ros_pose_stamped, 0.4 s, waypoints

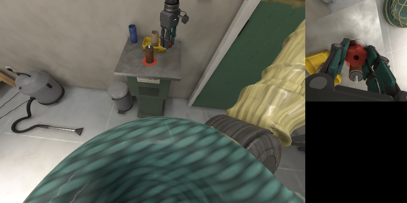R 621 -330 1048, 0 0 -100, -41 91 0, 37. Base. Head -23 60. Camera 111 -26 1412, 46 -19 -87, -39 -92 0
pose: {position: {x: 0.6208, y: -0.3305, z: 1.0481}, orientation: {x: 0.209, y: -0.978, z: 0.001, w: 0.000}}
gripper: {position: 0.0371}
base: {forward: 0.0000, left: 0.0000, turn_left: 0.000}
head: {pan: -0.401, tilt: 1.050}

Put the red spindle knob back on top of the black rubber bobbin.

pose: {position: {x: 0.6902, y: -0.2709, z: 1.0483}, orientation: {x: 0.136, y: -0.991, z: 0.001, w: -0.002}}
gripper: {position: 0.0004}
base: {forward: -0.0001, left: 0.0000, turn_left: 0.000}
head: {pan: -0.401, tilt: 1.048}
